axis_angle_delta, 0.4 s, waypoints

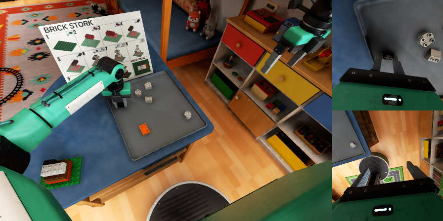R 422 -331 306, 0 0 -100, 0 -100 0, 110. L 647 180 25, 1 0 -100, -23 -97 0, 31. Base. Camera 199 184 607, 49 -27 -83, -37 -92 8

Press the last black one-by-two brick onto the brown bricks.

right position: 0.0 -0.1 0.0; rotation: 0.77 -0.63 -0.06 0.1
left position: 0.0 0.1 1.0; rotation: 0.28 -0.43 0.86 0.6; gripper: 2.0
base: 0.0 0.0 0.0
